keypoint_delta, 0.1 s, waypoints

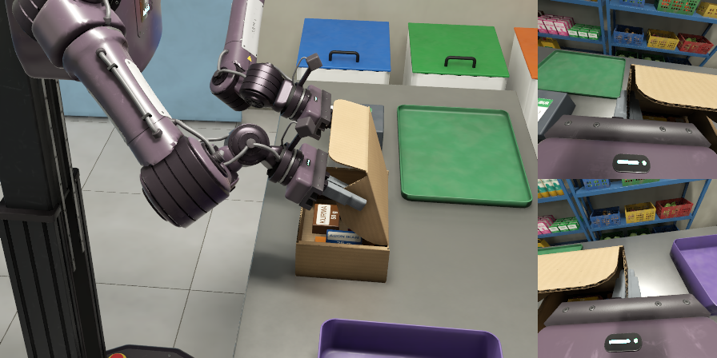R 149 778 1091, 89 45 -11, -13 2 -99, 2. L 172 779 1313, 89 45 -8, -8 -2 -100, 2. Base. Camera 944, 0 56 83, 100 0 0

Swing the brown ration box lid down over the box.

R486516502508482494509481503 L486516499509480503508480494 B500500501
